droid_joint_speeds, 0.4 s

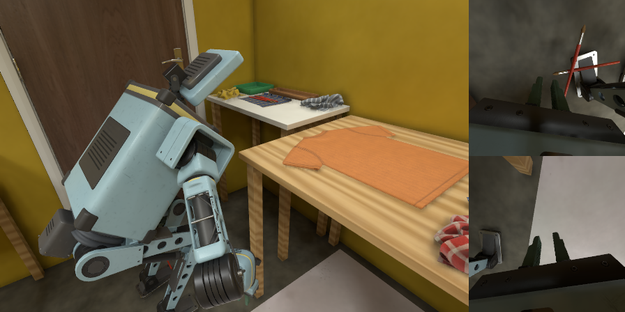R joints 3 54 -22 115 21 -52 23, 195 -368 221, 1 0 -100, 34 -94 0, 24. L joints -2 32 -23 106 12 -50 4, 111 265 167, -5 -11 -99, -46 -88 12, 18. Torso joints 82. Base. Camera -159 -841 1127, 54 72 -44, 78 -63 -6

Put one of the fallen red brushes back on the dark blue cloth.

[0.00, 0.00, 0.00, 0.00, 0.00, 0.00, 0.00, 0.78, -0.19, -0.24, -0.04, -0.26, -0.26, 0.33, 0.09, 0.84, 0.000, 0.000, 0.000, 0.000]
